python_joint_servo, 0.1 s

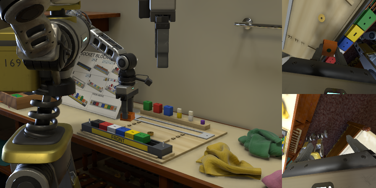R joints -3 115 32 112 -56 104 -145, 312 -345 1229, 0 0 -100, 0 -100 0, 110. L joints 71 104 -106 133 68 -62 11, 218 391 884, 0 0 -100, -39 -92 0, 38. Torso joints 471. Base. Camera 273 -1180 1361, 0 97 -24, 100 0 0
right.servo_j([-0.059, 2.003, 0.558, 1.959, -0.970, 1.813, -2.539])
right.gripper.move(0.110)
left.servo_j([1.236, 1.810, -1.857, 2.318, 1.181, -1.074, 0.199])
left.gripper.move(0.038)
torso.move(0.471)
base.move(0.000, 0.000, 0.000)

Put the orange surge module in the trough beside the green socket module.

left.servo_j([1.241, 1.632, -1.814, 2.352, 1.154, -1.157, 0.304])
left.gripper.move(0.033)
